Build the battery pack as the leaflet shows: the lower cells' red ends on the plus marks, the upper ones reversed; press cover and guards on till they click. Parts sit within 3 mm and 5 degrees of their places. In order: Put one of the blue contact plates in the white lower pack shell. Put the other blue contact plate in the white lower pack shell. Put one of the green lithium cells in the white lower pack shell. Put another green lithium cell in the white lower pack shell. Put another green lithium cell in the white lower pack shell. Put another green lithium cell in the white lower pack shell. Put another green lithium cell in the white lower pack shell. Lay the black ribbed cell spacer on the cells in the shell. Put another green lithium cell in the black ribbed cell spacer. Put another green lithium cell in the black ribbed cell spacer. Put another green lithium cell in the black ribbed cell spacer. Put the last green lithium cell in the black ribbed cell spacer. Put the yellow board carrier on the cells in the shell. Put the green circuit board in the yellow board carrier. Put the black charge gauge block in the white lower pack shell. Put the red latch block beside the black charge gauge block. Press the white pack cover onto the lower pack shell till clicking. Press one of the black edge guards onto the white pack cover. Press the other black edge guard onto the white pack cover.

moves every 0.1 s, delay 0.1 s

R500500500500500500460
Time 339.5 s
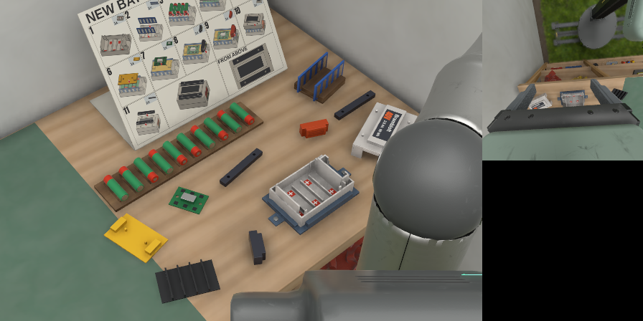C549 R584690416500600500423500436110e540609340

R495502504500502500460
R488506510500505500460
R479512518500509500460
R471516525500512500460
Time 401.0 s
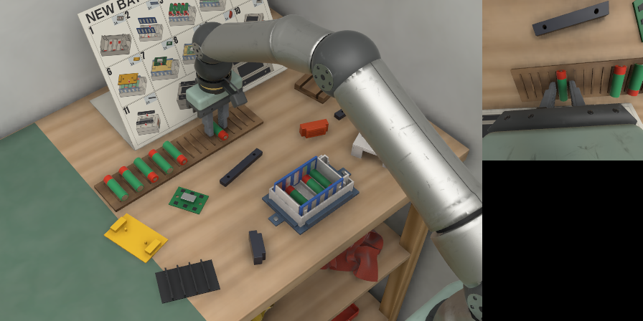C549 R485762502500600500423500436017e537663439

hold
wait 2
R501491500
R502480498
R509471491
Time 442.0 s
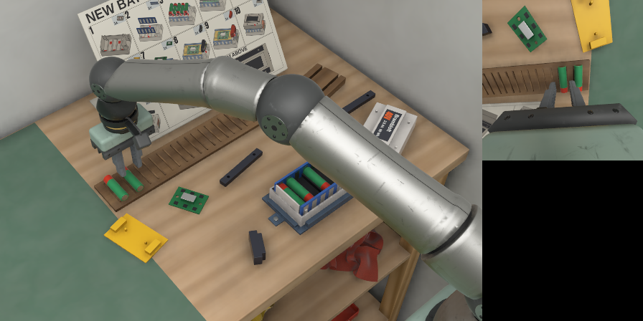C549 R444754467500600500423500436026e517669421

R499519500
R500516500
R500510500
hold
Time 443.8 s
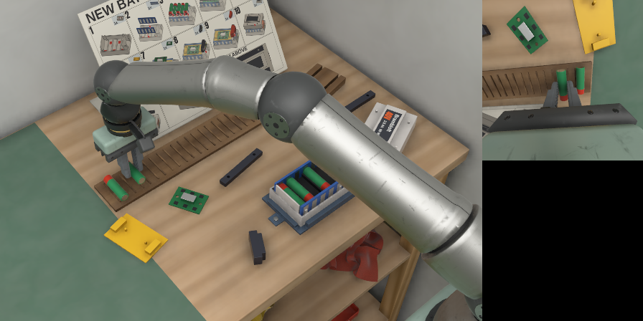C549 R449752467500600500423500436017e522659421

R548482497
R552491497
R553496498e533467499
R553498498
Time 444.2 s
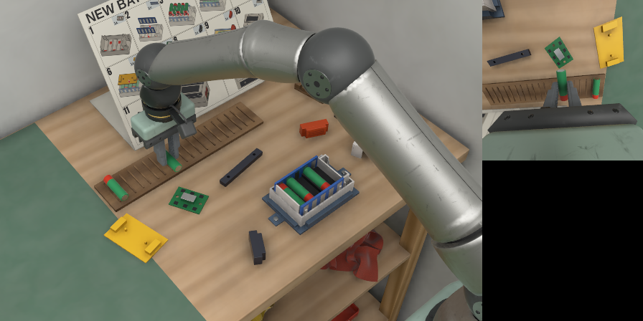C549 R470745466499600500423500436017e536641419

R553499498
R552500497
R553500497
R553500497
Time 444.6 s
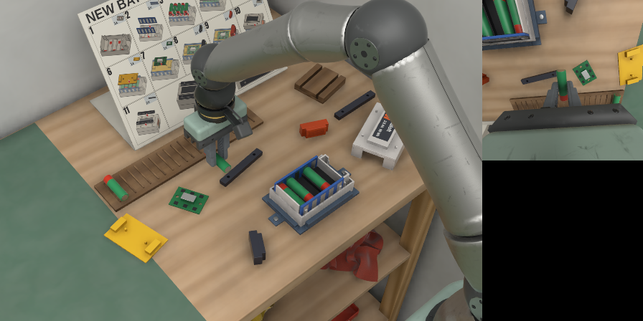C549 R493745465500600500423500436017e549630417

R553499497
R552500498
R553500498
R552501498
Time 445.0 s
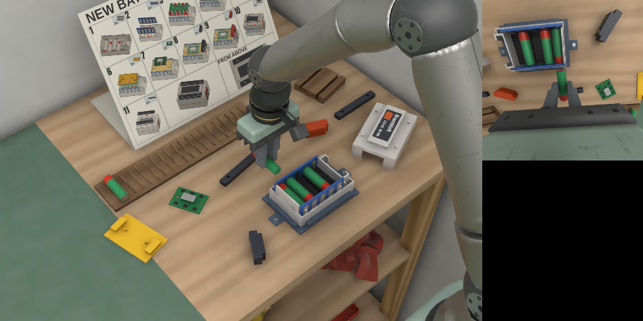C549 R517745464500600500423500436017e561623415

R548503497
R538505498
R526506499
R513504499
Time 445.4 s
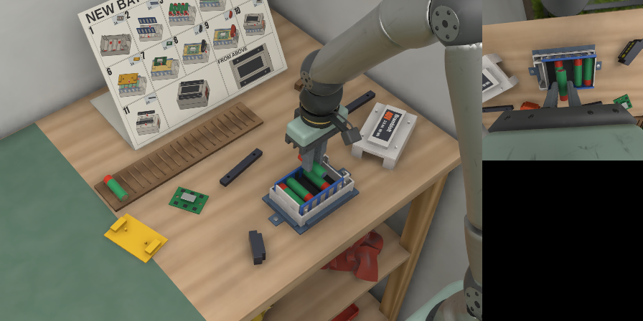C549 R536747463500600500423500436017e569620414

hold
hold
hold
hold
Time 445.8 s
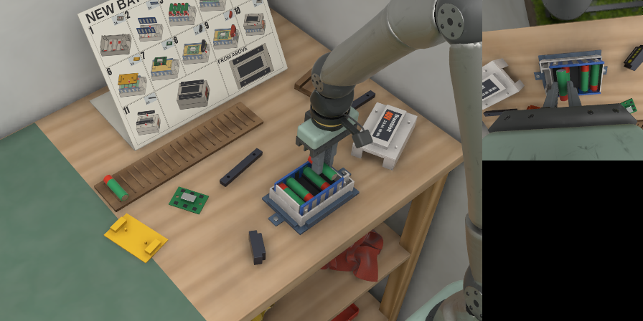C549 R538748463500600500423500436017e569620414

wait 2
R500504501
R500508501
R500510500
R500510499
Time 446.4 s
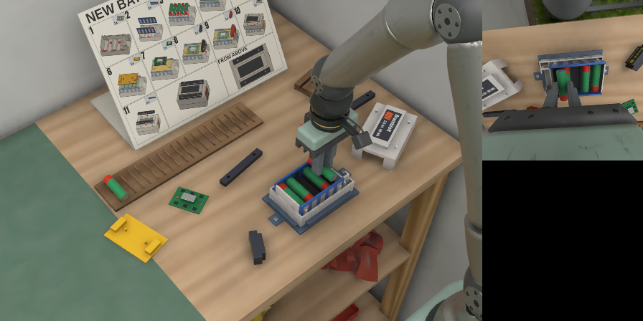C549 R538750463500600500423500436017e568621415

R500506500
hold
hold
hold
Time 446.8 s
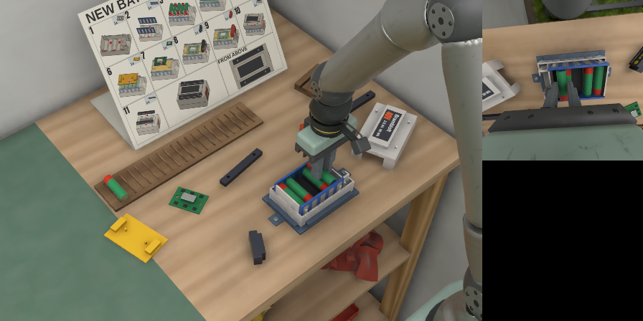C549 R538752463500600500423500436017e567622416

R500500500500500500510
R500500500500500500504
hold
hold
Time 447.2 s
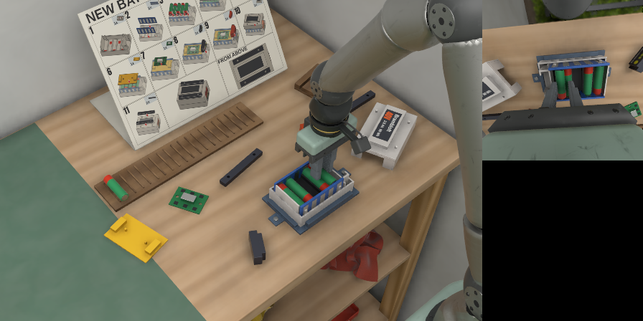C549 R538752463500600500423500436021e567622416

hold
hold
hold
hold
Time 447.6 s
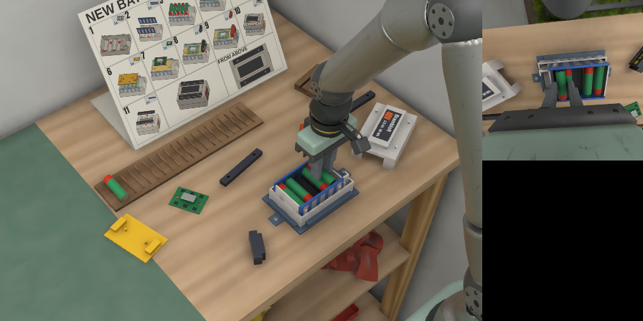C549 R538752463500600500423500436021e567622416

hold
R500497500
R500494500
R499492500
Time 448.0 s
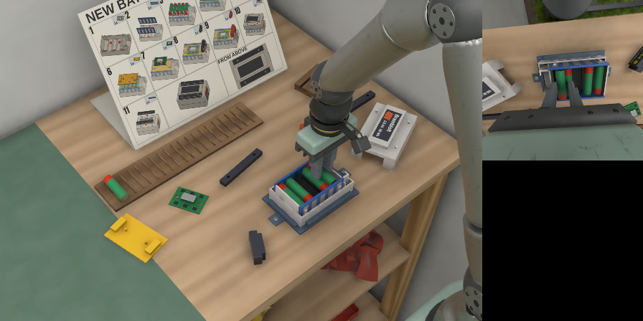C549 R538751463500600500423500436021e568621416

R497493500
R487495500
R476497499
R463498499
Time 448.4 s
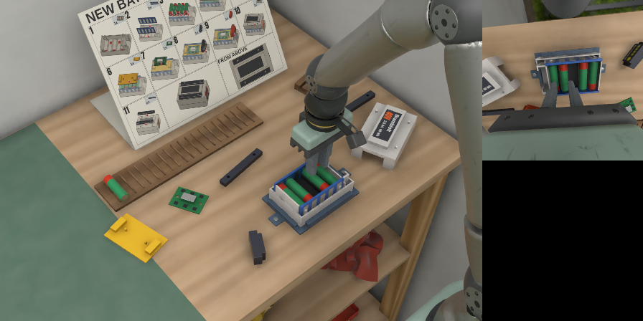C549 R532748463500600500423500436021e566621414

R454499500
R449499500
R448500499500500500505
R448500499
